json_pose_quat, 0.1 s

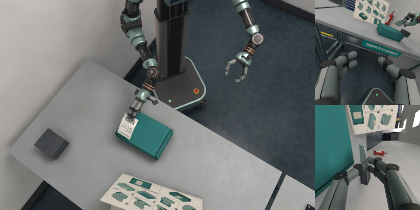R 449 -451 181, 57 -75 -33, 20 -26 94, 0, tips 0 -7 144, 12 5 146, -12 5 146. L 404 138 96, 49 -79 -36, -75 -59 29, 49, tips 0 33 145, 12 -32 147, -12 -32 146. Base. Camera 922 -462 1390, -37 11 -92, 37 93 -3
{"right": {"position": [0.449, -0.451, 0.181], "rotation": [0.550, 0.772, 0.262, 0.184], "gripper": 0.000, "thumb": [0.000, -0.007, 0.144], "index": [0.012, 0.005, 0.146], "middle": [-0.012, 0.005, 0.146]}, "left": {"position": [0.404, 0.138, 0.096], "rotation": [0.350, 0.774, -0.285, 0.444], "gripper": 0.049, "thumb": [0.000, 0.033, 0.145], "index": [0.012, -0.032, 0.147], "middle": [-0.012, -0.032, 0.146]}, "base": [0.000, 0.000, 0.000]}

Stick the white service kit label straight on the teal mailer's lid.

{"right": {"position": [0.465, -0.412, 0.176], "rotation": [0.544, 0.774, 0.266, 0.186], "thumb": [0.000, 0.006, 0.138], "index": [0.012, -0.006, 0.141], "middle": [-0.012, -0.007, 0.141]}, "left": {"position": [0.404, 0.138, 0.095], "thumb": [0.000, 0.034, 0.145], "index": [0.012, -0.033, 0.147], "middle": [-0.012, -0.032, 0.147]}}
